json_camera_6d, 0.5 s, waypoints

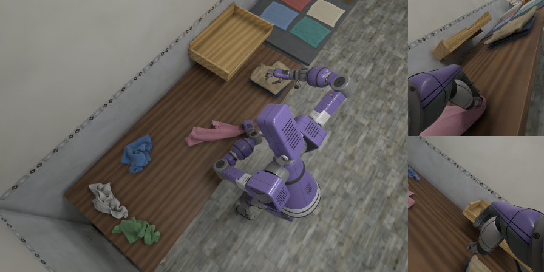R 444 -371 1633, -41 21 89, -83 -50 -26, 40, tips 15 19 124, 21 74 125, 4 75 125, -12 75 122. L 302 -62 1726, -7 15 99, 20 97 -14, 0, tips 16 -39 125, 21 -49 125, 6 -46 125, -12 -47 122. Base. Camera 1583, 2 -41 -91
{"right": {"position": [0.444, -0.371, 1.633], "rotation": [-0.385, 0.842, -0.377, -0.829, -0.495, -0.259], "gripper": 0.040, "thumb": [0.015, 0.019, 0.124], "index": [0.021, 0.074, 0.125], "middle": [0.004, 0.075, 0.125], "ring": [-0.012, 0.075, 0.122]}, "left": {"position": [0.302, -0.062, 1.726], "rotation": [0.978, -0.183, 0.102, 0.196, 0.971, -0.137], "gripper": 0.000, "thumb": [0.016, -0.039, 0.125], "index": [0.021, -0.049, 0.125], "middle": [0.006, -0.046, 0.125], "ring": [-0.012, -0.047, 0.122]}, "base": [0.000, 0.000, 0.000]}

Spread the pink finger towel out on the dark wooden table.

{"right": {"position": [0.444, -0.371, 1.633], "rotation": [-0.385, 0.842, -0.378, -0.829, -0.495, -0.259], "gripper": 0.040, "thumb": [0.015, 0.019, 0.124], "index": [0.021, 0.074, 0.125], "middle": [0.004, 0.075, 0.125], "ring": [-0.012, 0.075, 0.122]}, "left": {"position": [0.305, -0.060, 1.730], "rotation": [0.978, -0.182, 0.101, 0.195, 0.970, -0.147], "gripper": 0.001, "thumb": [0.017, -0.057, 0.116], "index": [0.020, -0.041, 0.121], "middle": [0.005, -0.047, 0.123], "ring": [-0.013, -0.054, 0.123]}, "base": [0.000, 0.000, 0.000]}
